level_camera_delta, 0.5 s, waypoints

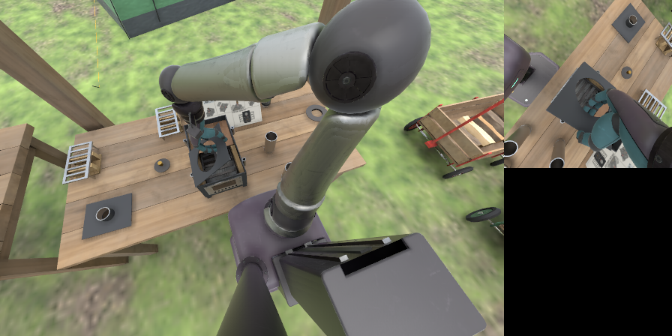R -114 487 331, 61 76 21, -72 65 -25, 37, tips 16 20 124, 24 72 125, 7 71 125, -10 43 56, -22 42 51. Base. Camera 801, 0 90 44, 100 0 0

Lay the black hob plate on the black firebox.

R537561513484500545485t502527492i499488497m499482492r500499499l501499500 B500500500
